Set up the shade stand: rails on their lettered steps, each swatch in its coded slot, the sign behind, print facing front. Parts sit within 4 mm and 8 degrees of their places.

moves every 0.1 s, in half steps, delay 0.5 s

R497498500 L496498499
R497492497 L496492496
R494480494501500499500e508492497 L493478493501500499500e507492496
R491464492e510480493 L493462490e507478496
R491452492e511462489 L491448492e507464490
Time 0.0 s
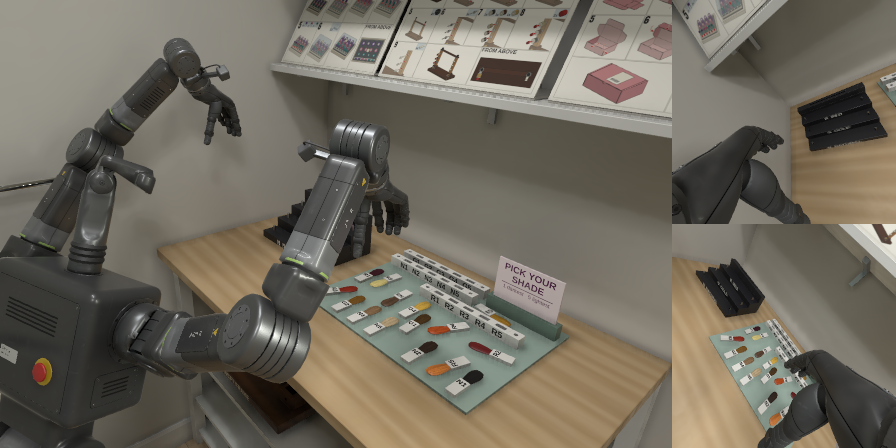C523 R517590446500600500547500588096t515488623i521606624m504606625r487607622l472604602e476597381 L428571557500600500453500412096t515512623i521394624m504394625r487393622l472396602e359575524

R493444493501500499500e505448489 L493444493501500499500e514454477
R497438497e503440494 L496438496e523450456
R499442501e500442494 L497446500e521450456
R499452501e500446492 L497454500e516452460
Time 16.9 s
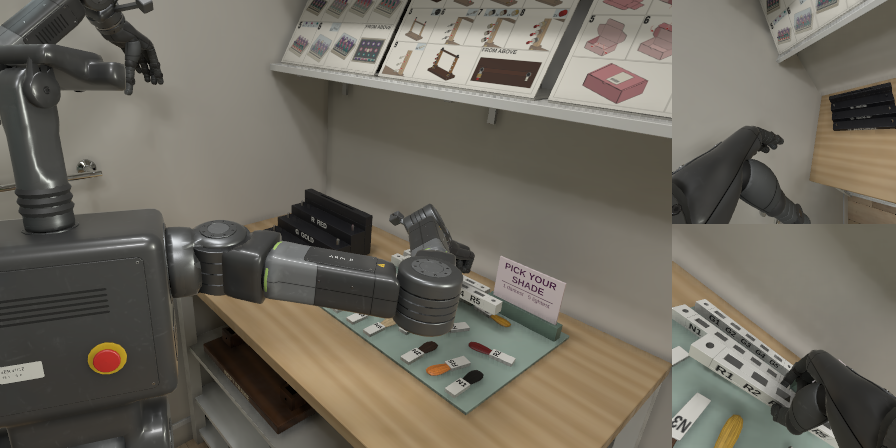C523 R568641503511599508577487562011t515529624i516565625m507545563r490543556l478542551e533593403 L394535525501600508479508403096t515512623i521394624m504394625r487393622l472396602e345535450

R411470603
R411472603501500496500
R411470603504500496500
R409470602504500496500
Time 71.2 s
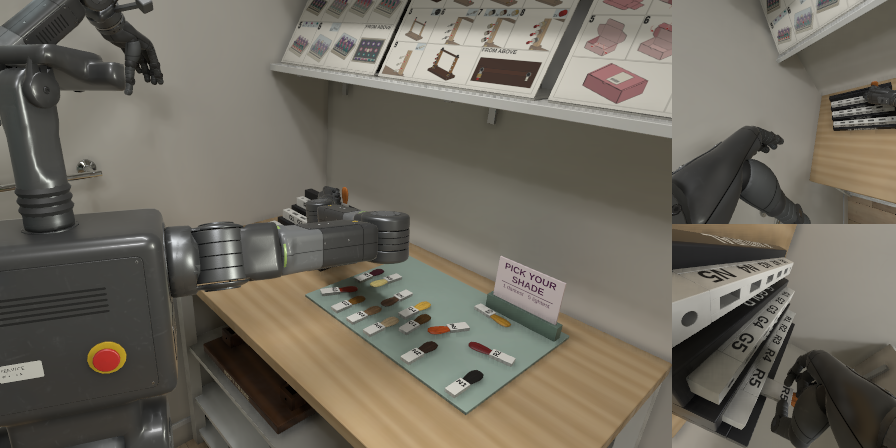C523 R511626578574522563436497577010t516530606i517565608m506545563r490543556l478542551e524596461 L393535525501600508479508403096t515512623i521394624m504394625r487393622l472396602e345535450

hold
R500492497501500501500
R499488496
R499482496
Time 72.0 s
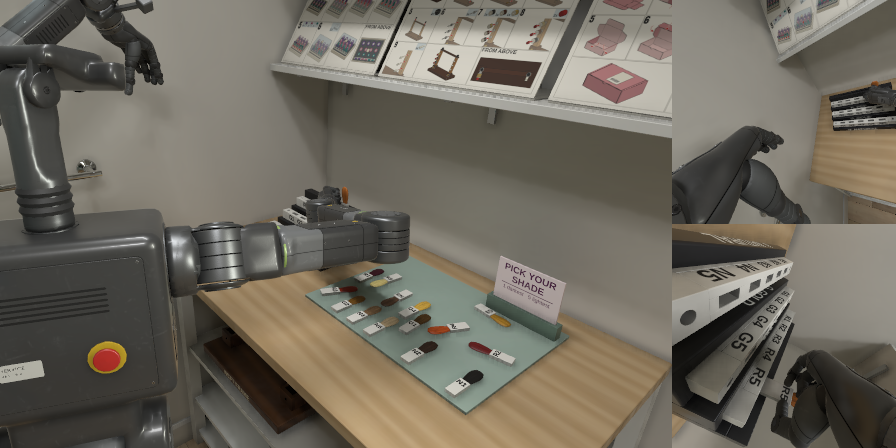C523 R511626578574522563436497577010t517530606i517565608m506545563r490543556l478542551e524595461 L393535525501600508479508403096t515512623i521394624m504394625r487393622l472396602e345535450

hold
hold
R499498499499502501500
R497502500494504506500
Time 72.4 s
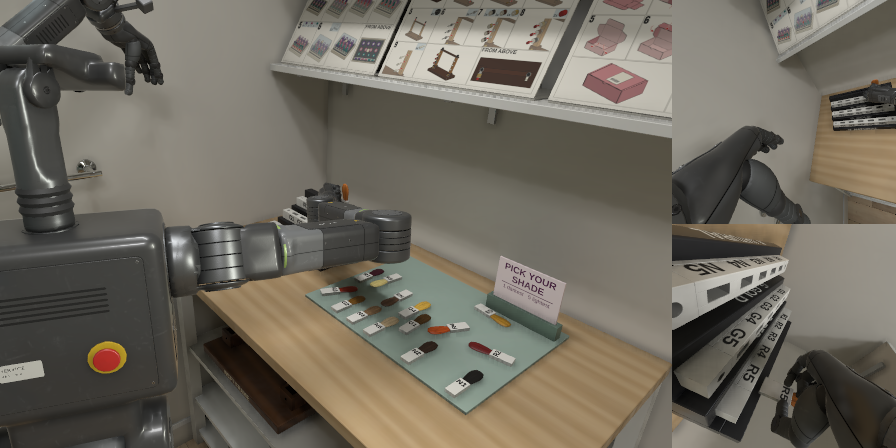C523 R511623578574523563436497577010t517530606i517565608m506545563r490543556l478542551e525595460 L393535525501600508479508403096t515512623i521394624m504394625r487393622l472396602e345535450

R497504500494504506500
R497506497
R500506497
R500506497
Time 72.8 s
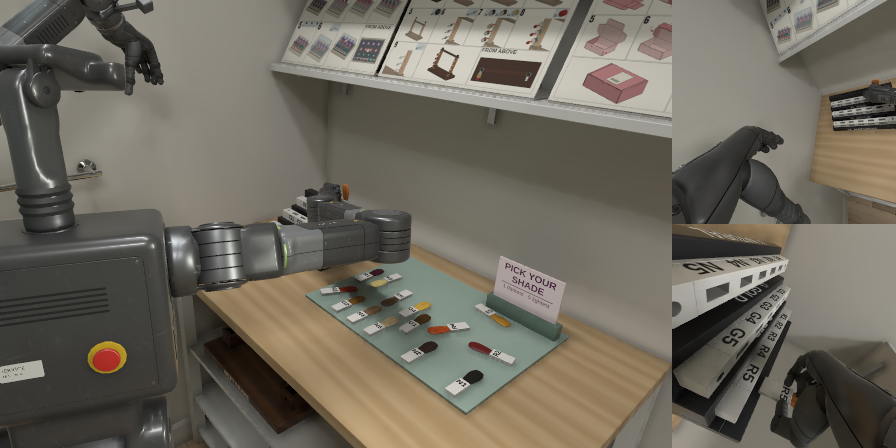C523 R511623578574523563436497577010t517530606i518564608m506545563r490543556l478542551e525595460 L393535525501600508479508403096t515512623i521394624m504394625r487393622l472396602e345535450

R500504497
R497506497
R497508497
R499508499
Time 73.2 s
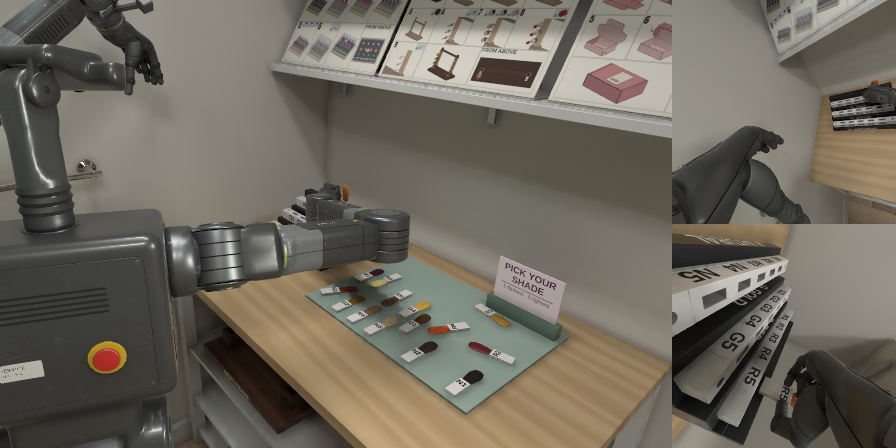C523 R511625578575527561438497578010t517530606i518564608m506545563r490543556l478542551e524595461 L393535525501600508479508403096t515512623i521394624m504394625r487393622l472396602e345535450

R500508497
R500510497
R499510499
R499508499501500501500
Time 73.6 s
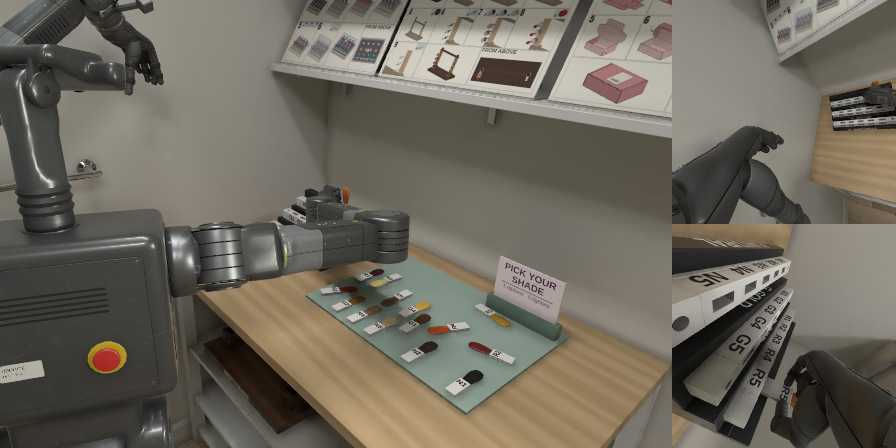C523 R511626578575527561438497578010t517530606i518564608m506545563r490543556l478542551e524596461 L393535525501600508479508403096t515512623i521394624m504394625r487393622l472396602e345535450

R497504497t500503499i500496499
Rt501500500i500499500
R497498497t500499500i500501500
R496498496t500498500i500502500
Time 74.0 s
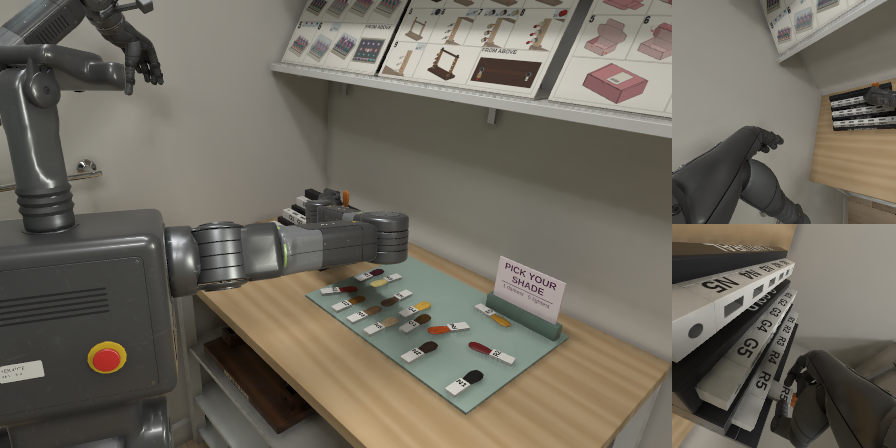C523 R511629578575527561438497578010t517530606i518564608m506545563r490543556l478542551e524596462 L393535525501600508479508403096t515512623i521394624m504394625r487393622l472396602e345535450

Rt500497500i500503499
Rt499496500i499504500m500500501r500499501l500500501
R497496494m500499505r500498504l500498504
R493494493m500498507l500499503
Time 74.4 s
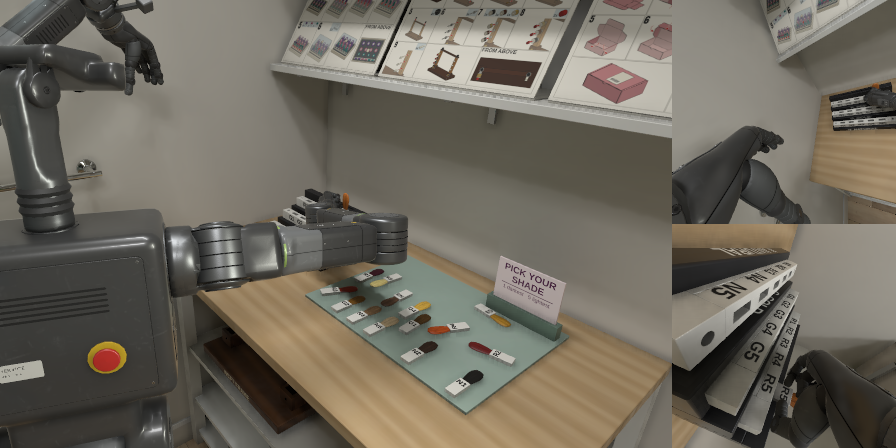C523 R511631578575527561438496578010t517529606i517564608m506545563r490543556l478542551e524597462 L393535525501600508479508403096t515512623i521394624m504394625r487393622l472396602e345535450

R493494493m500498508r500499506l500499504
Rm500500506
Rm500500504r500500504
Rr500500502l501500502
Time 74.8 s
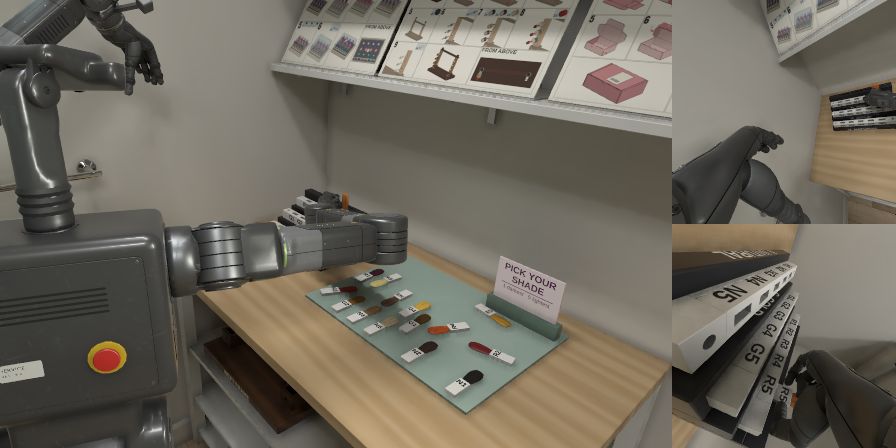C523 R510631578575527561438496578015t517526606i517568608m506545563r490543556l478542551e524597462 L393535525501600508479508403096t515512623i521394624m504394625r487393622l472396602e345535450

Rm500500501r500500502
R497496494
R487492482r500500501l500500501
R481490465r500499501l500500501
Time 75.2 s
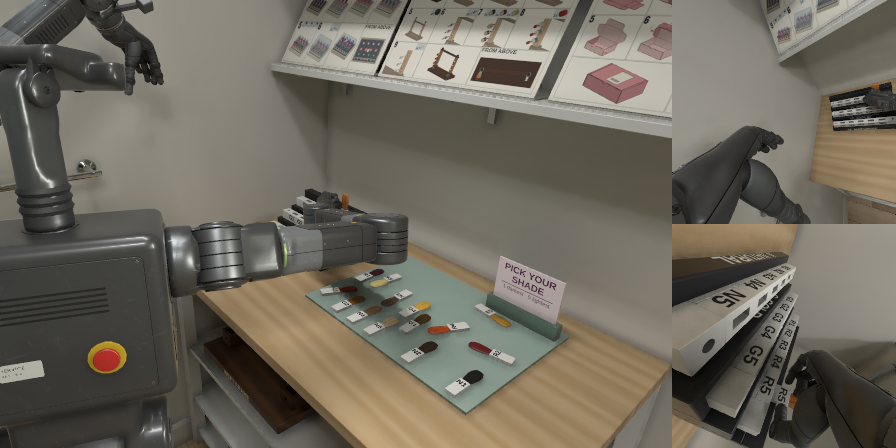C523 R509630577575527561438496578017t516525606i517569608m506543572r490541562l478540555e524597462 L393535525501600508479508403096t515512623i521394624m504394625r487393622l472396602e345535450

R498496439
R526506416l500499501
R554514396
R566518389
R572522386l501500501
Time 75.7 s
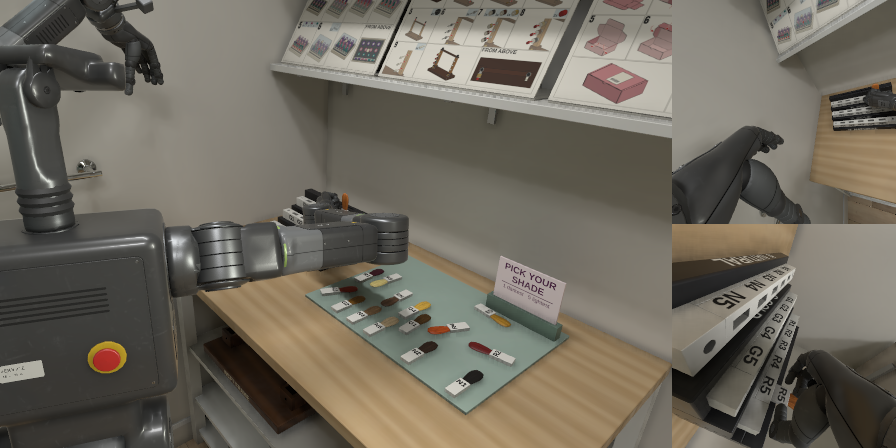C523 R509630576575527561438496578017t516525606i517569608m506543574r490541565l478540558e524596461 L393536525501600508479508403096t515512623i521394624m504394625r487393622l472396602e345535450

R571522387499504501500e516440415
R561518403494522506500
R550512423492542514500
R537508444489556520500
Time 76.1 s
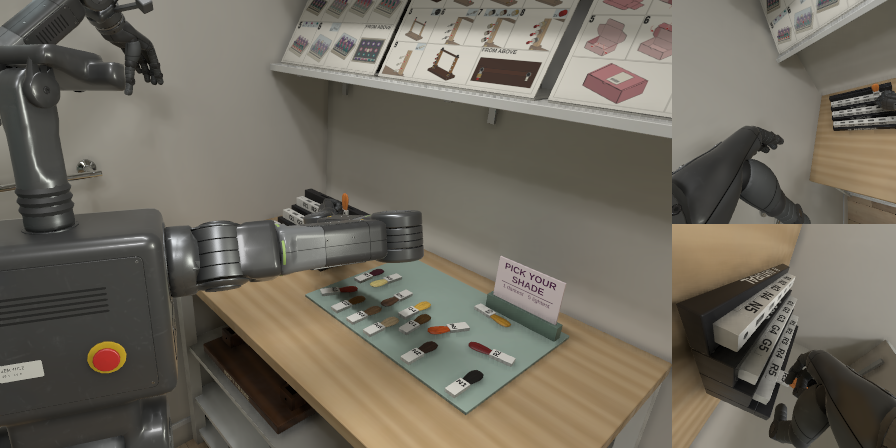C523 R513631561575527561438496578017t516525606i517569608m506543574r490540566l478539559e530589450 L393535525501600508479508403096t515512623i521394624m504394625r487393622l472396602e345535450

R532506456489562523500
R526506461492564523500
R524504464495564523500
R524502467496564524500
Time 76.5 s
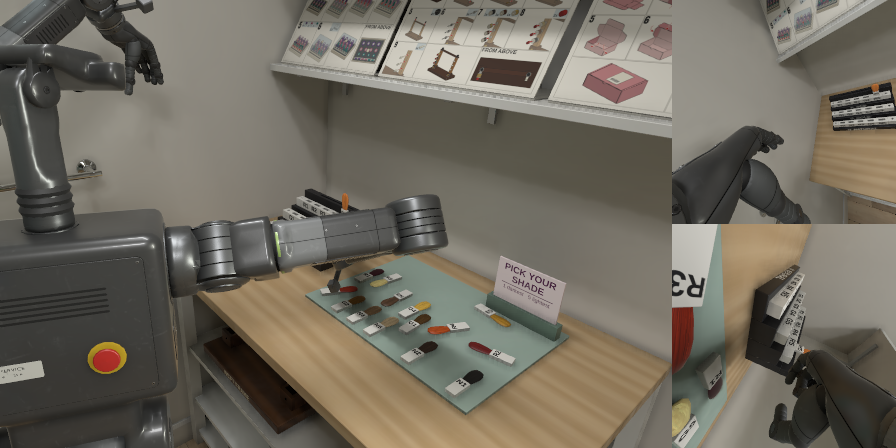C523 R527636539577528557442496581017t516525606i517569608m506543574r490540566l479539560e533578434 L394535525501600508479508403096t515512623i521394624m504394625r487393622l472396602e345535450

R524502470500564525500
R524502470503564525500
R525502471506564523500
R525502471509562523500
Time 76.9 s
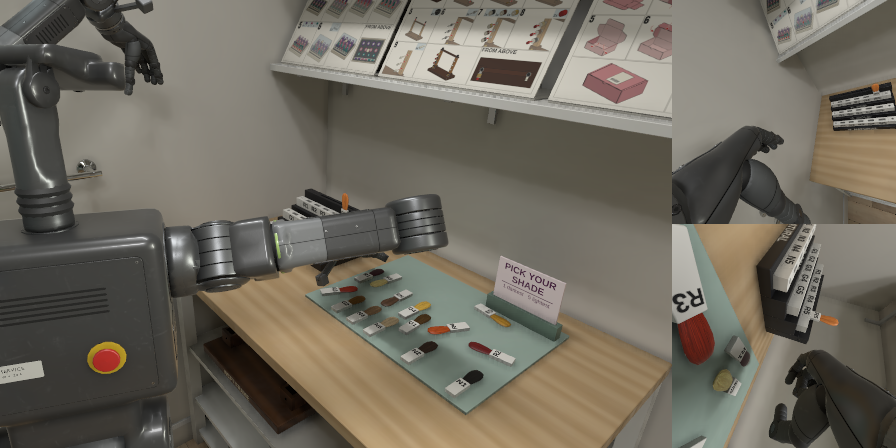C523 R534638528587543522478496597017t516525606i517569608m506543574r490540566l479539560e533578435 L393535525501600508479508403096t515512623i521394624m504394625r487393622l472396602e345535450

R526502470510562521500
R525500469513562521500
R526500467516562518500
R525500469517562517500
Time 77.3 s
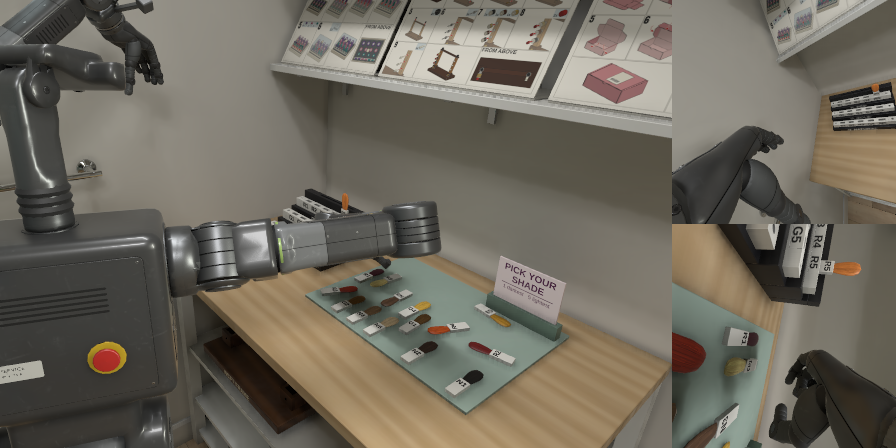C523 R540640521580558485521496598017t516525606i517569608m506543574r490540566l479539560e533583441 L393535525501600508479508403096t515512623i521394624m504394625r487393622l472396602e345535450

R526502467519562515500
R526502467521562512500
R526502464521562510500
R526500464524562507500
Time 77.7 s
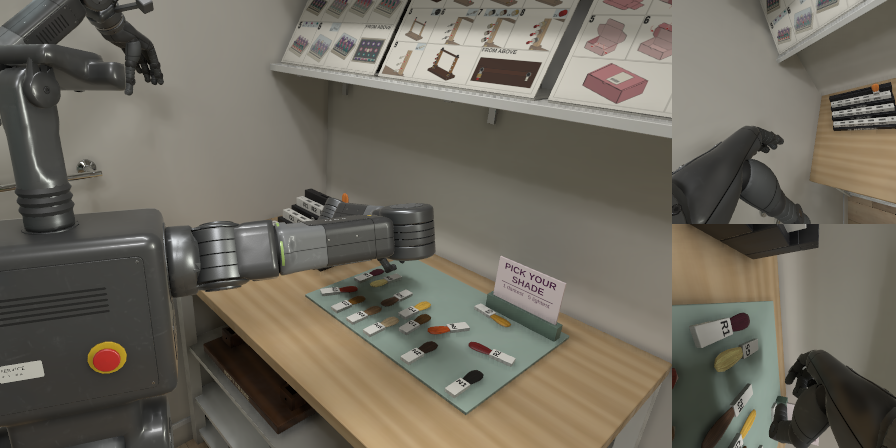C523 R544641514557571459561496579017t516525606i517569608m506543574r490540566l479539560e532585444 L393535525501600508479508403096t515512623i521394624m504394625r487393622l472396602e345535450

R525502463524562504500
R525502463523560503500
R525502460524562501500
R525502460524562498500
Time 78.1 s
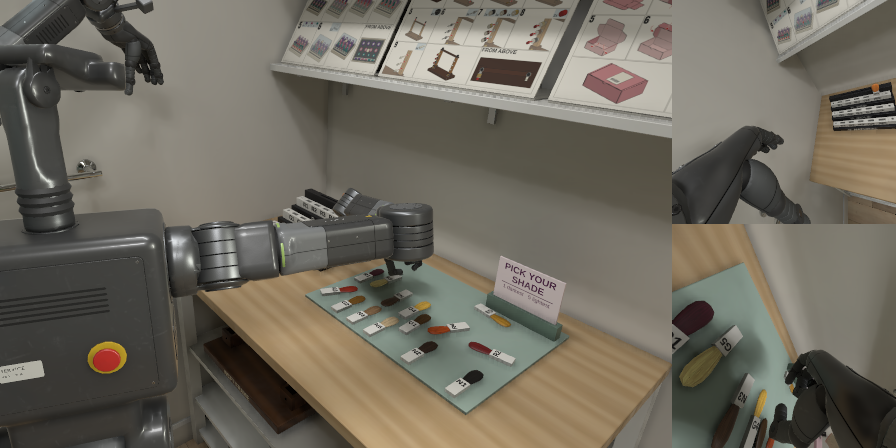C523 R548643508529582451588496547017t516525606i517569608m506543574r490540566l479539560e531585445 L393535525501600508479508403096t515512623i521394624m504394625r487393622l472396602e345535450

R525502460525562494500e505498480
R523502459524562493500
R522504460523562491500
R522504457521562487500
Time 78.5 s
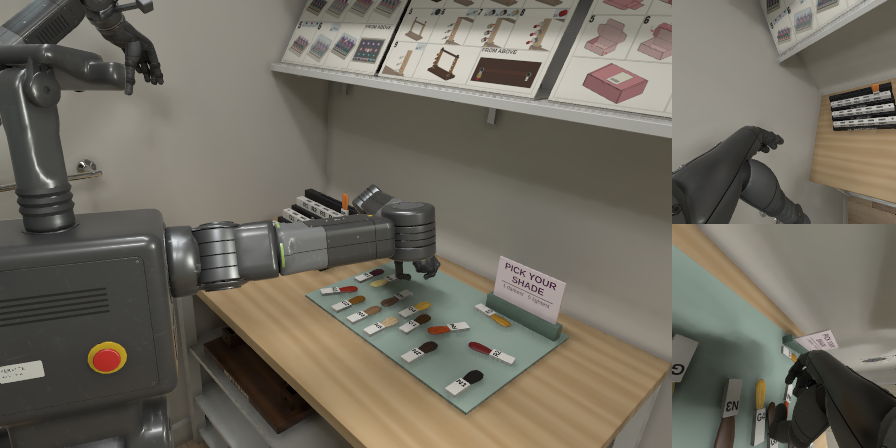C523 R553644501506590457600496505017t516525606i517569608m506543574r490540566l479539560e532584443 L393535525501600508479508403096t515512623i521394624m504394625r487393622l472396602e345535450

R523504456520562486500
R522504454517560483500
R522506454515560481500
R523508453514560480500
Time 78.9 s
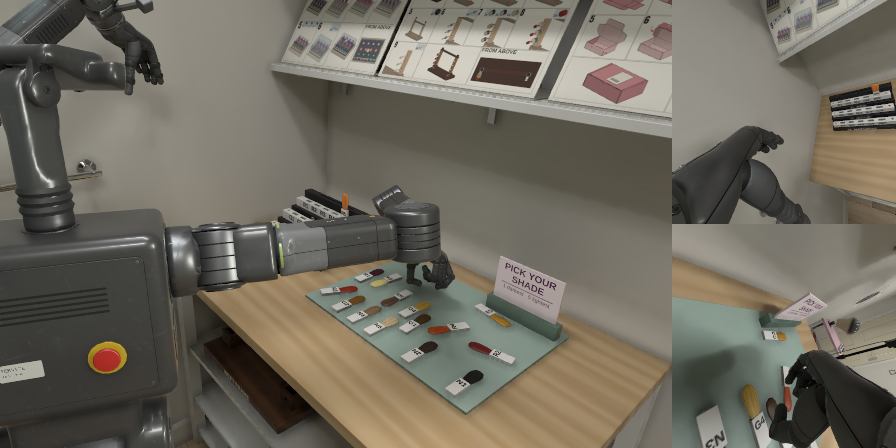C523 R558646494493596474592496462017t516525606i517569608m506543574r490540566l479539560e533583438 L393535525501600508479508403096t515512623i521394624m504394625r487393622l472396602e345535450

R523510456511556480500
R519514460508550483500
R514518469505540486500
R507522482504526490500
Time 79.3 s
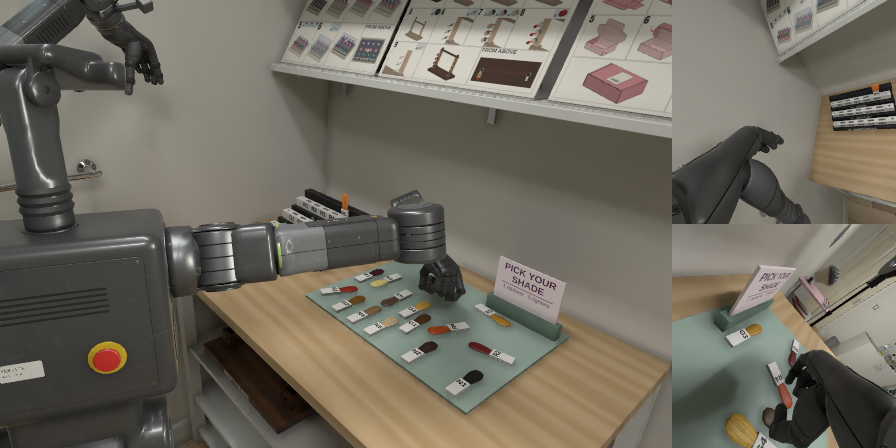C523 R563647486495599491568497427017t516525606i517569608m506543574r490540566l479539560e534581434 L393535525501600508479508403096t515512623i521394624m504394625r487393622l472396602e345535450

R503522491501514493500
R499514499
hold
hold
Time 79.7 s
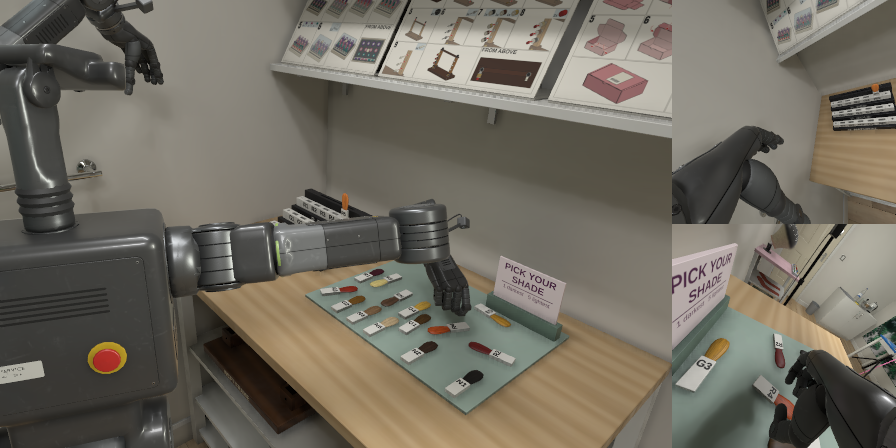C523 R568650478506600499534497406017t516525606i517569608m506543574r490540566l479539560e534580431 L393535525501600508479508403096t515512623i521394624m504394625r487393622l472396602e345535450

hold
hold
hold
R499498501
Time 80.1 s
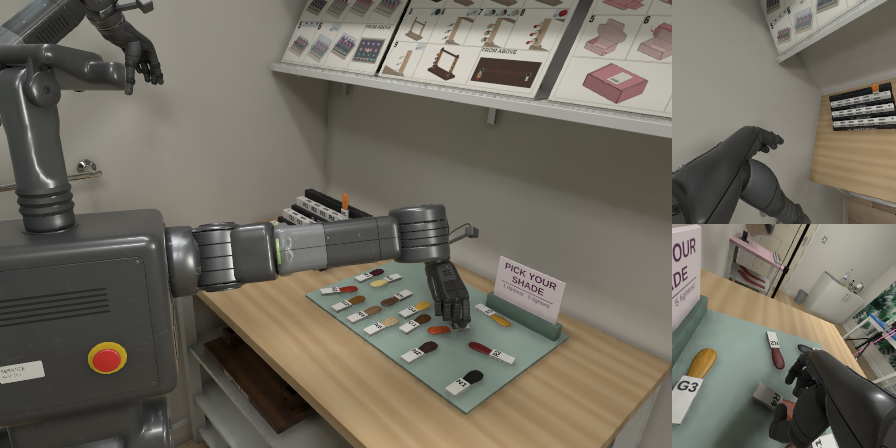C523 R569654475511599499522497403017t516525606i517569608m506543574r490540566l479539560e534580432 L394535525501600508479508403096t515512623i521394624m504394625r487393622l472396602e345535450

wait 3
R497512500501500501500
R497524500
R497526500
R497520500
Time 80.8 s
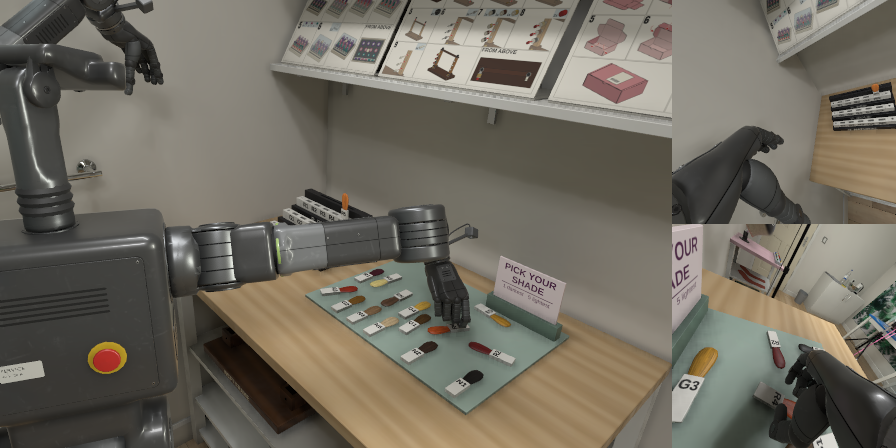C523 R569654476511599499522497403017t516525606i517569608m506543574r490540566l479539560e534581432 L393535525501600508479508403096t515512623i521394624m504394625r487393622l472396602e345535450

R499514499
R499508499
hold
hold
R499498499t501503500i501497500
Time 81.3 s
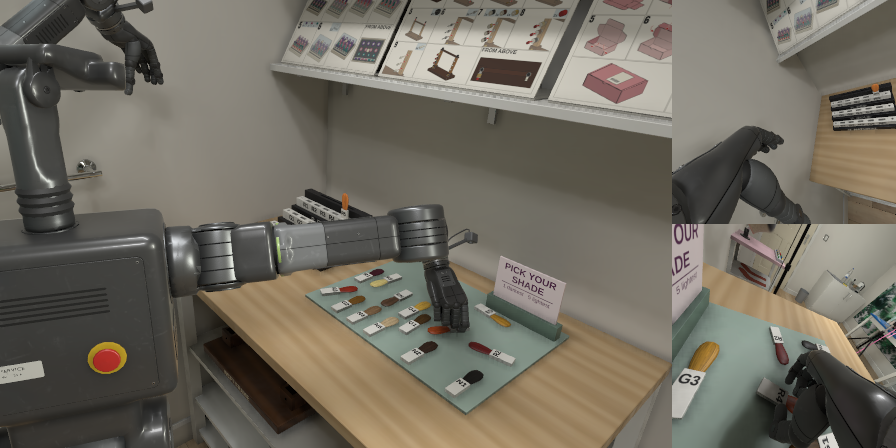C523 R569658476511599500522498403017t516525606i517569608m506543574r490540566l479539560e534581433 L393535525501600508479508403096t515512623i521394624m504394625r487393622l472396602e345535450

Rt501505500i501495500
Ri501495500
Ri500495500
Rt500497500i500499499
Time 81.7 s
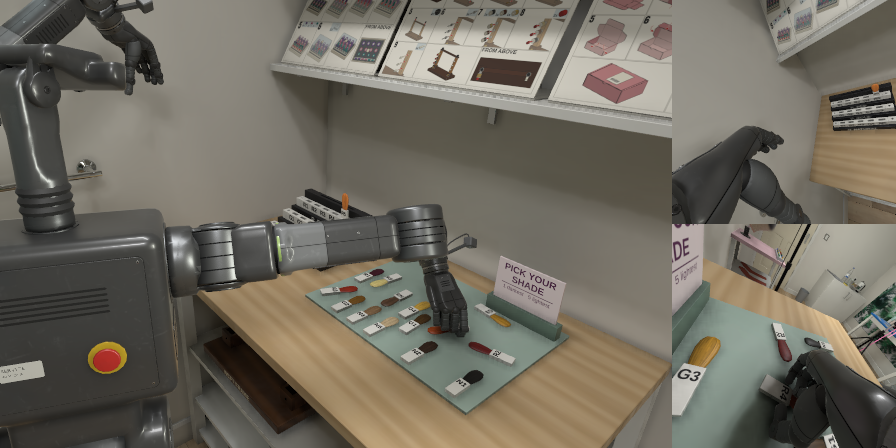C523 R569661476511599500522498403017t516525606i517569608m506543574r490540566l479539560e534582434 L393535525501600508479508403096t515512623i521394624m504394625r487393622l472396602e345535450

Rt500500499i500497498m500500499r500500499l500500499
Rt500504498i501495497m500500497r500500497l500500497
Rt500506498i501494498
Ri501495498m500500497r500500497l501500497
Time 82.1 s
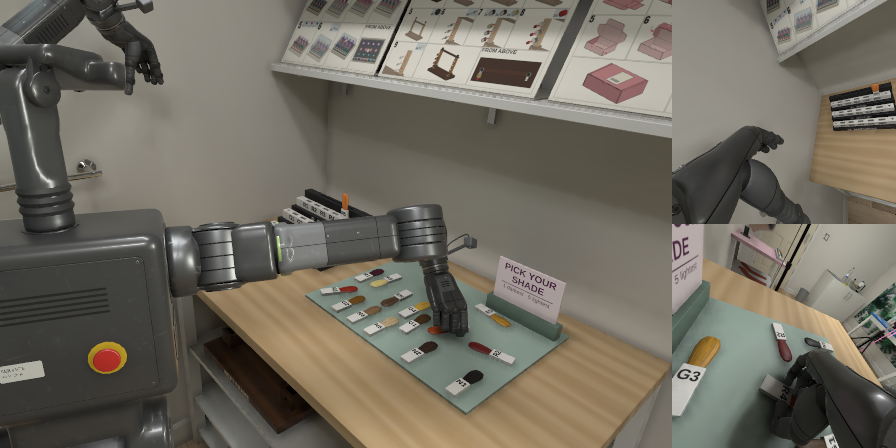C523 R569661476511599500522498403011t517528607i518565608m506543574r490540566l479539560e534582434 L393535525501600508479508403096t515512623i521394624m504394625r487393622l472396602e345535450

R497492500t501507498i501493498m500500497r500500497l501501498
R497486500m500500497l501501498
R499480499m500500497r500500497l500500498
R499476499e501506490
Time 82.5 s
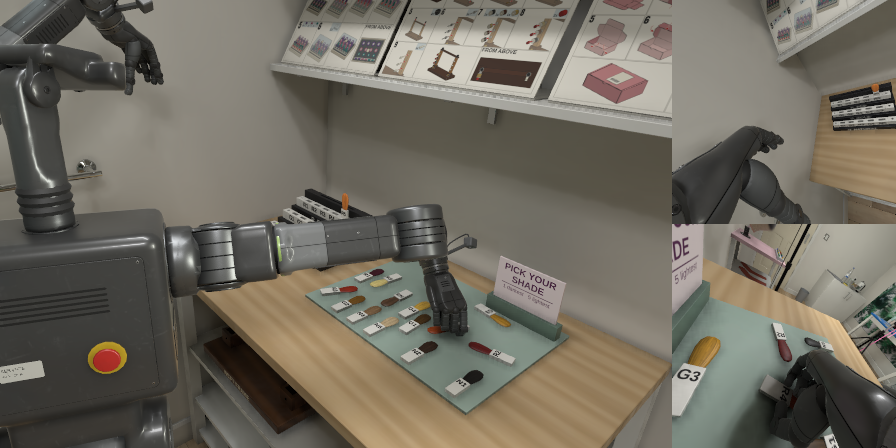C523 R569661476511599500522498403010t517528606i518564607m506543572r490540564l479540558e534582434 L393535525501600508479508403096t515512623i521394624m504394625r487393622l472396602e345535450

R499474499m500500497r500501497l500500498e501504490
R499474499
R499482499i501492497m500500497l500501498
hold
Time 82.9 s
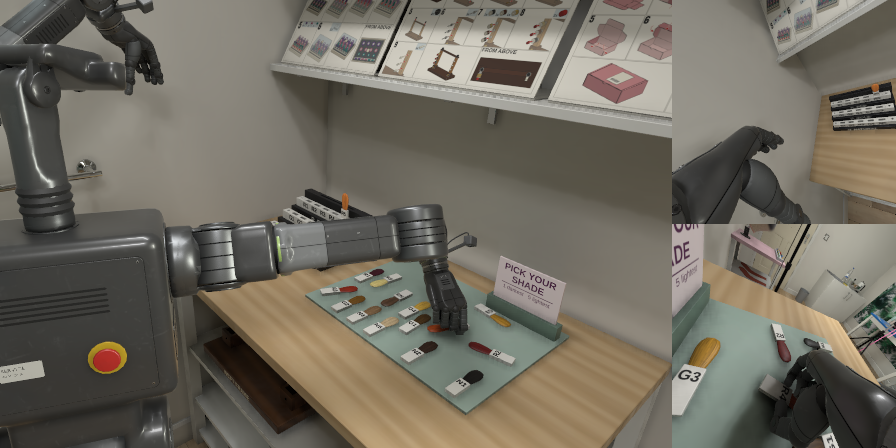C523 R569660476511599500522498403010t518529607i518564608m506543568r490540561l479540555e534582434 L393535525501600508479508403096t515512623i521394624m504394625r487393622l472396602e345535450

Rm500501498r499501499
hold
hold
R496484501500494503500m500501500r500501499l500501499
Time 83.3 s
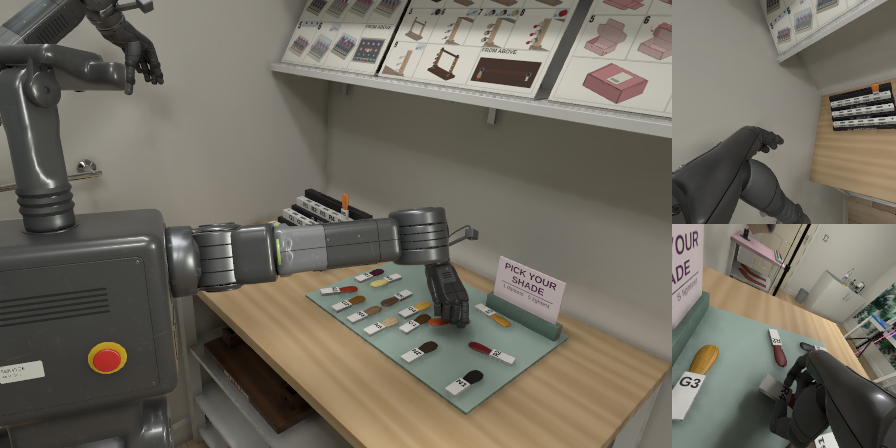C523 R569655476511599500522498403010t518529607i518564608m506543565r490541558l479540553e534582432 L394535525501600508479508403096t515512623i521394624m504394625r487393622l472396602e345535450

R492470509499484507500
R488462519496470513500
R485460527493458518500
R481460534490448521500
R479460536486442523500
R478464537483438523500
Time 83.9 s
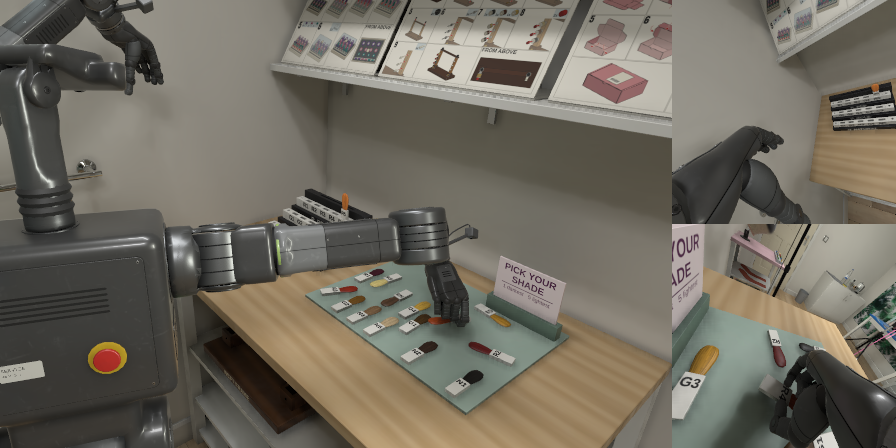C523 R569654476510600500524498403010t518529607i518563608m506545563r490542557l478541551e534581432 L394535525501600508479508403096t515512623i521394624m504394625r487393622l472396602e345535450

R478466537482438521500
R476470539480438520500
R476474539478438517500
R475478537475438514500
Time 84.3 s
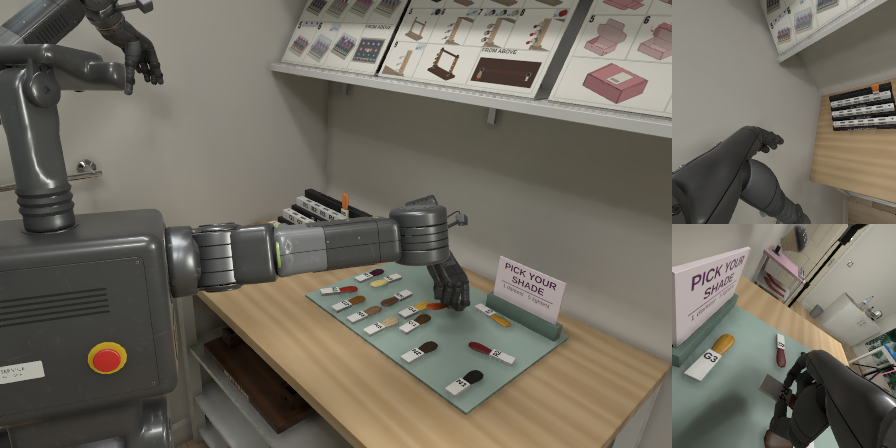C523 R566647481499600497548498412010t518529607i518563608m506545563r490542556l478542551e534581431 L393535525501600508479508403096t515512623i521394624m504394625r487393622l472396602e345535450

R475480537472438512500t499507496r500501500
R474482539472438509500
R472484537472440506500
R474486536472440503500
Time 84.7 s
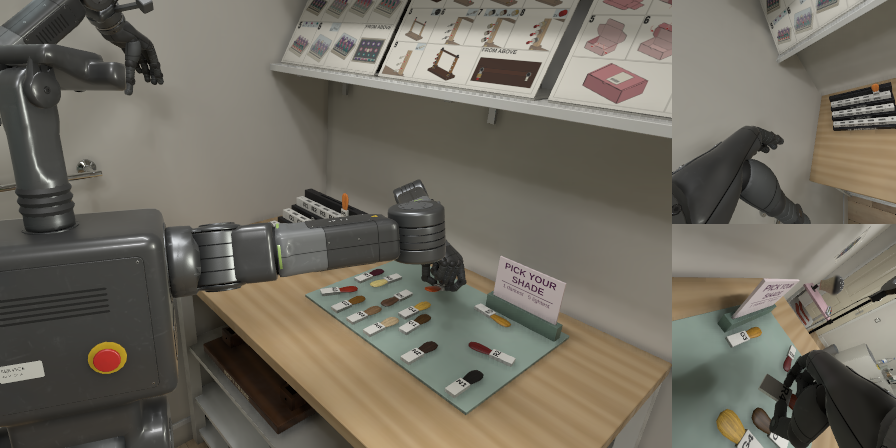C523 R562640488488598481580498441010t518529607i518563608m506545563r490542556l478542551e534581435 L393535525501600508479508403096t515512623i521394624m504394625r487393622l472396602e345535450

R472488534472438500500
R472488534472438498500
R469490534473438493500
R468490533473438490500
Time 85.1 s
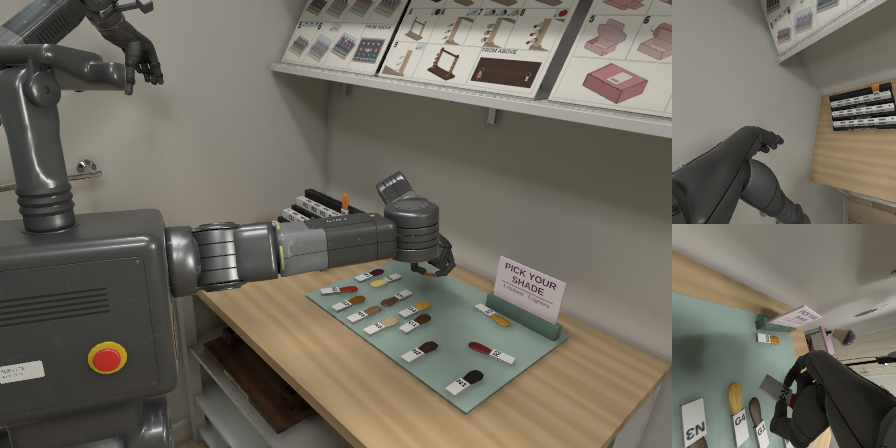C523 R557636495493591459598499480010t517529607i518564609m506545563r490543556l478542551e532583441 L393535525501600508479508403096t515512623i521394624m504394625r487393622l472396602e345535450

R468490530474438489500
R469490529476440485500
R471492530479440482500
R469494529480438480500
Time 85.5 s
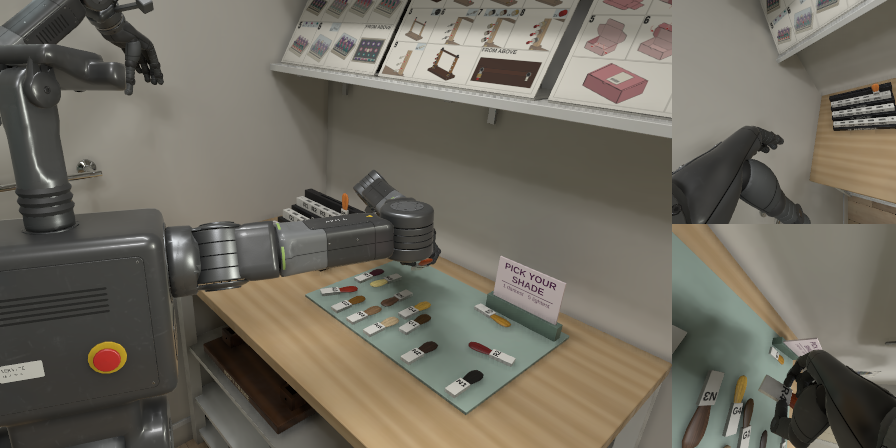C523 R553634502513581443598500522010t517529607i517564609m506545563r490543556l478542551e531585446 L393535525501600508479508403096t515512623i521394624m504394625r487393622l472396602e345535450

R471494527481440479500
R469492526484438476500
R469494526486438475500
R471494524490438473500e507488476
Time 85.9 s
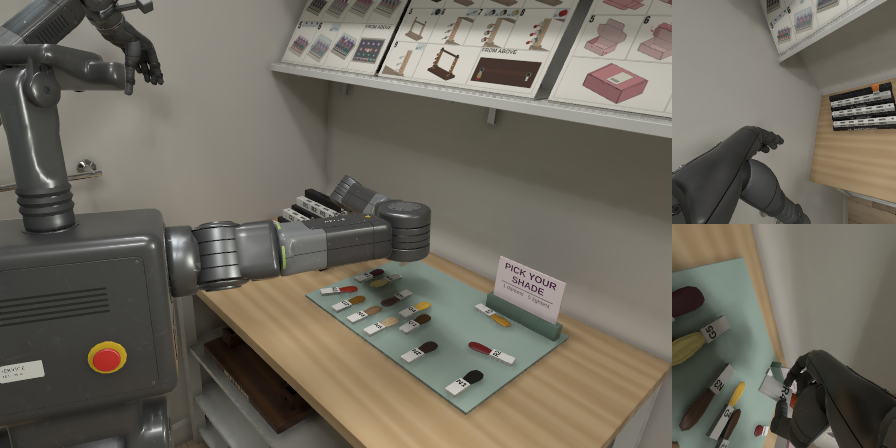C523 R548632508544568441580500560010t517529607i517564609m506545563r490543556l478542551e531586447 L393535525501600508479508403096t515512623i521394624m504394625r487393622l472396602e345535450

R472494526493438473500
R472494529495438473500
R472496529498438473500
R472494529502438472500
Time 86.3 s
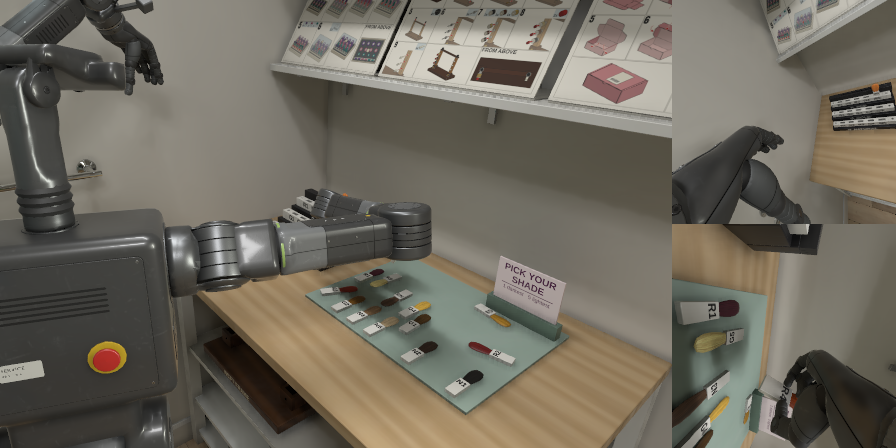C523 R543630515575552459548501588010t517529607i517564609m506545563r490543556l478542551e531585446 L393535525501600508479508403096t515512623i521394624m504394625r487393622l472396602e345535450

R472494532505438472500
R472494534508438472500
R469494540511440474500
R464494551511446477500
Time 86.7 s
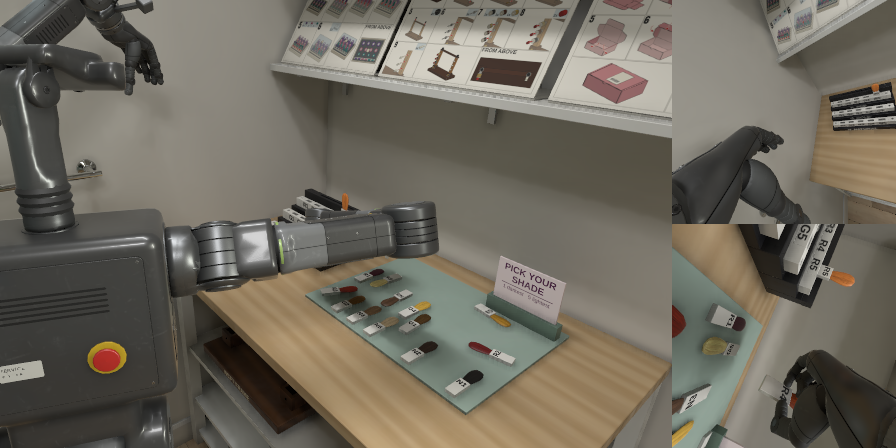C523 R538629522594534493507501600010t517529607i517564609m506545563r490543556l478542551e532582441 L393535525501600508479508403096t515512623i521394624m504394625r487393622l472396602e345535450

R454490570510452481500
R442486591507470490500
R431480608
R422478617
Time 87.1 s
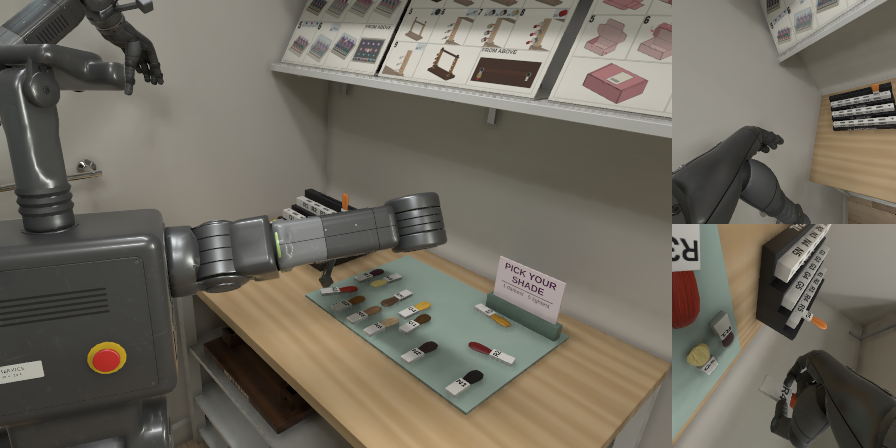C523 R532627531593514535465501594010t517529607i517564609m506545563r490543556l478542551e533577436 L393535525501600508479508403096t515512623i521394624m504394625r487393622l472396602e345535450

R422478617
R425478611
R429480607e448560594
R448488594
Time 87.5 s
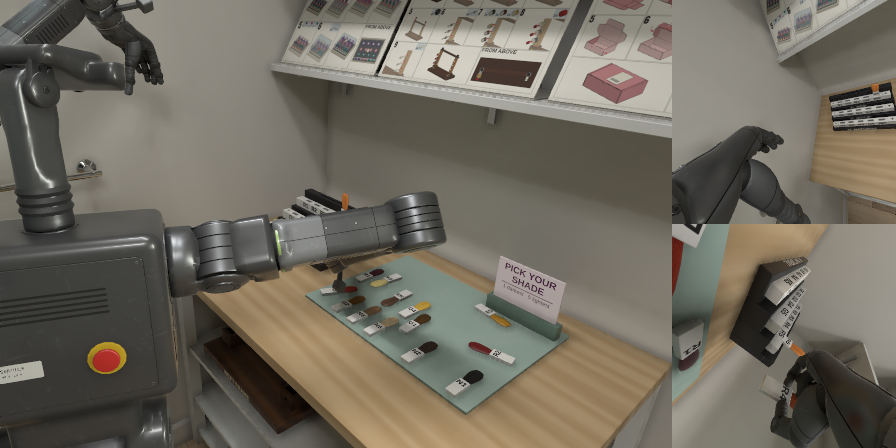C523 R523626545578500562438502578010t517529607i517564609m506545563r490543556l478542551e533580439 L394535525501600508479508403096t515512623i521394624m504394625r487393622l472396602e345535450

R470496577
R495506551
R512508528
R513508510
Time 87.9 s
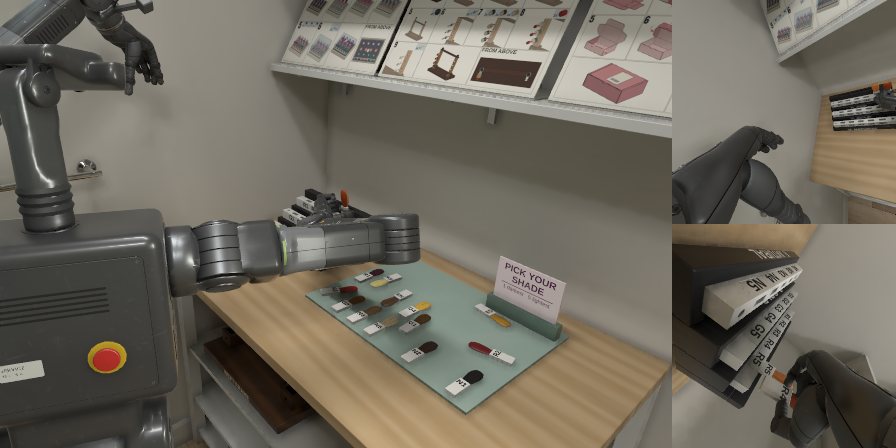C523 R508622568578500563437502578010t517529607i517564609m506545563r490543556l478542551e527595456 L393536525501600508479508403096t515512623i521394624m504394625r487393622l472396602e345535450

R507502501t500506497i502492495
hold
hold
hold
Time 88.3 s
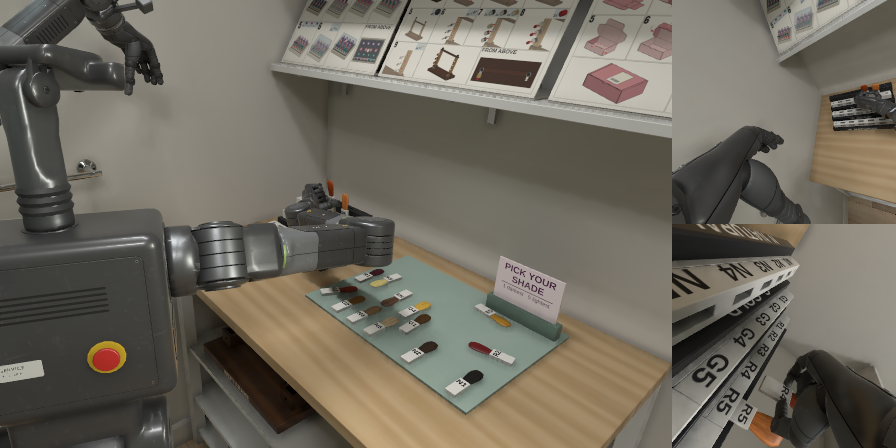C523 R501622584578500563437502578010t517529607i517564609m506545563r490543556l478542551e518602469 L393536525501600508479508403096t515512623i521394624m504394625r487393622l472396602e345535450

hold
hold
R500496494
hold
